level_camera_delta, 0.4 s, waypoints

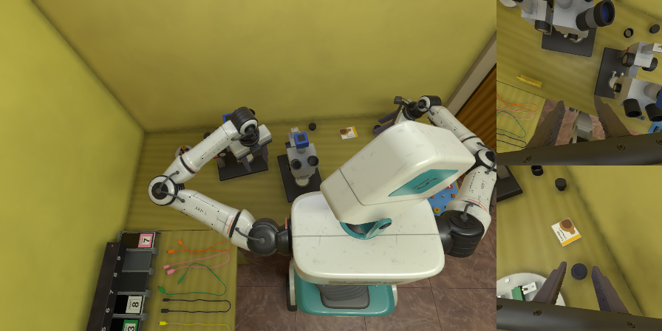R 417 1171 756, -43 87 26, 51 0 86, 51. L -114 912 478, 1 100 0, 88 0 48, 60. Base. Camera 1240, -14 88 45, 99 16 0

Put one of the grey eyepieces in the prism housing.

R500526501500500500500 L500500500 B500500500
